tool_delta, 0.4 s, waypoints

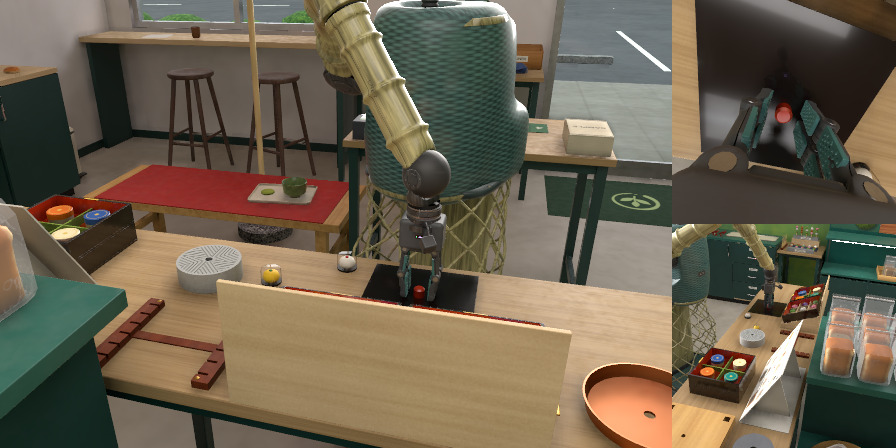R 156 584 981, -1 100 0, -95 -1 30, 40. Base. Camera 1460, -1 42 91, 100 1 0

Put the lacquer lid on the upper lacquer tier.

R500500504501500499473 B500500500
